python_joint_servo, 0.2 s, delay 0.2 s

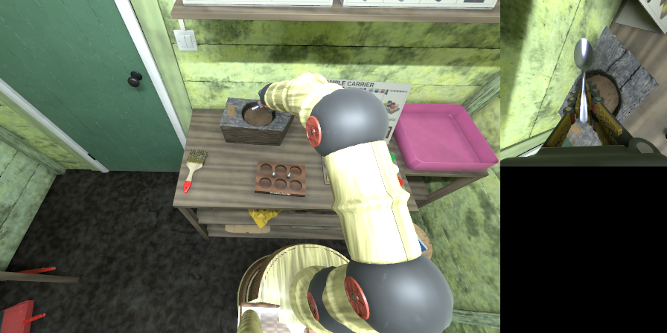R joints -14 5 55 70 -51 11 -58, 783 143 1028, 68 2 -73, -64 -48 -60, 9. Torso joints 243. Base. Head 2 60. Camera 46 196 1718, 50 1 -87, 3 -100 0
arm.servo_j([-0.240, 0.084, 0.966, 1.229, -0.898, 0.188, -1.004])
arm.gripper.move(0.009)
torso.move(0.243)
base.move(0.000, 0.000, 0.000)
head.move(0.031, 1.040)

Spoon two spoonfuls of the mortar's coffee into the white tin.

arm.servo_j([-0.294, -0.210, 1.636, 0.687, -1.234, 0.365, -0.282])
arm.gripper.move(0.000)
